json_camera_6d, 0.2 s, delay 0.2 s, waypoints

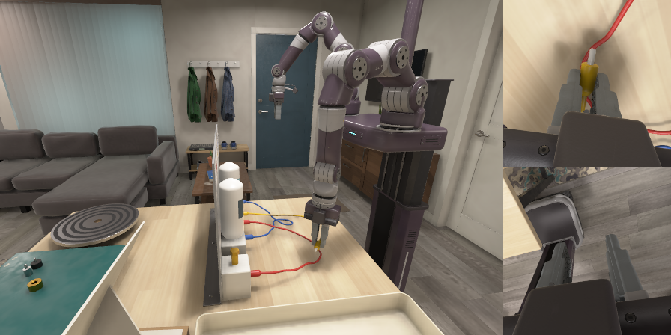R 137 -273 1298, 0 94 33, -3 -33 94, 38. L 207 228 752, -4 97 25, -86 -16 48, 15. Base. Camera 540, -1 -95 -33
{"right": {"position": [0.137, -0.273, 1.298], "rotation": [-1.000, 0.007, -0.028, -0.028, -0.332, 0.943], "gripper": 0.038}, "left": {"position": [0.207, 0.228, 0.752], "rotation": [-0.502, 0.194, -0.843, -0.864, -0.156, 0.478], "gripper": 0.015}, "base": [0.000, 0.000, 0.000]}

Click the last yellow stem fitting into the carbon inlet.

{"right": {"position": [0.136, -0.272, 1.297], "rotation": [-1.000, 0.005, -0.030, -0.030, -0.327, 0.945], "gripper": 0.038}, "left": {"position": [0.139, 0.215, 0.749], "rotation": [-0.769, 0.223, -0.600, -0.636, -0.363, 0.681], "gripper": 0.000}, "base": [0.000, 0.000, 0.000]}
